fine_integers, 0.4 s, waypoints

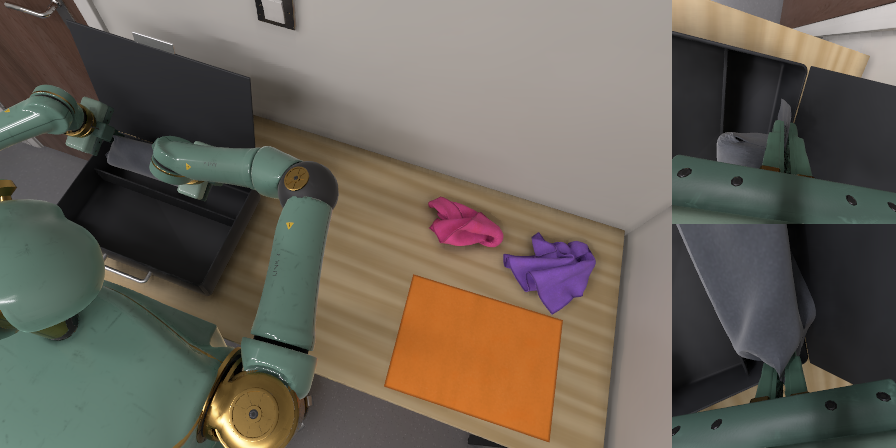R 469 92 947, 38 0 -93, 93 0 38, 5. L 483 365 946, 38 0 -93, 93 0 38, 3. Base. Camera 76 -328 1838, 39 13 -91, 36 -93 2
46940,9153,94687,20060,20143,3963,473,48310,36454,94608,20124,20025,3909,286,0,0,0

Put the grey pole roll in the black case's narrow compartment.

47915,9176,87847,20016,20090,4009,0,49828,36304,87872,20069,20019,3807,0,1,9,-1
